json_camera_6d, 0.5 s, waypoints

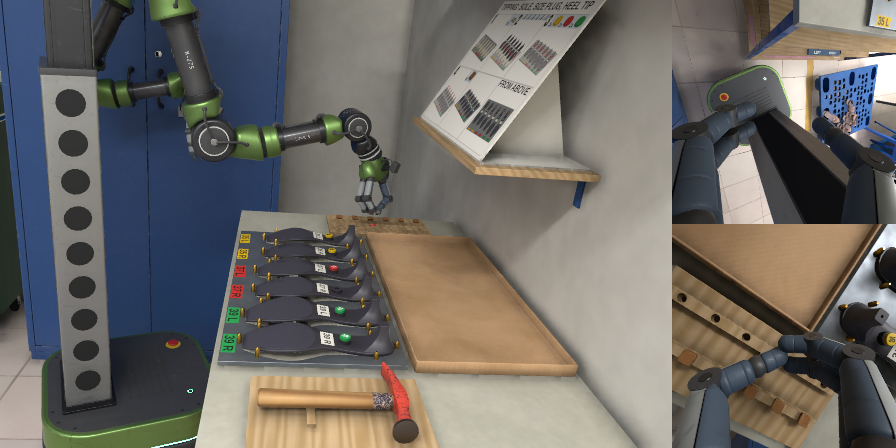R 103 -24 1483, 4 100 -3, -70 1 -72, 0, tips 0 -5 129, 12 4 131, -12 6 130. L -393 -201 1628, 7 100 -7, -1 -7 -100, 58, tips 0 39 146, 12 -37 147, -12 -37 147. Base. Camera 1321, 9 -94 -33
{"right": {"position": [0.103, -0.024, 1.483], "rotation": [0.718, -0.047, -0.695, -0.695, 0.009, -0.719], "gripper": 0.000, "thumb": [0.000, -0.005, 0.129], "index": [0.012, 0.004, 0.131], "middle": [-0.012, 0.006, 0.130]}, "left": {"position": [-0.393, -0.201, 1.628], "rotation": [0.997, -0.074, -0.001, -0.006, -0.065, -0.998], "gripper": 0.058, "thumb": [0.000, 0.039, 0.146], "index": [0.012, -0.037, 0.147], "middle": [-0.012, -0.037, 0.147]}, "base": [0.000, 0.000, 0.000]}

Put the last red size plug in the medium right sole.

{"right": {"position": [0.101, -0.015, 1.511], "rotation": [0.604, -0.053, -0.795, -0.797, -0.037, -0.603], "gripper": 0.019, "thumb": [0.000, -0.019, 0.130], "index": [0.012, 0.018, 0.130], "middle": [-0.012, 0.018, 0.131]}, "left": {"position": [-0.393, -0.201, 1.628], "rotation": [0.997, -0.074, -0.001, -0.006, -0.064, -0.998], "gripper": 0.058, "thumb": [0.000, 0.039, 0.146], "index": [0.012, -0.038, 0.147], "middle": [-0.012, -0.037, 0.147]}, "base": [0.000, 0.000, 0.000]}
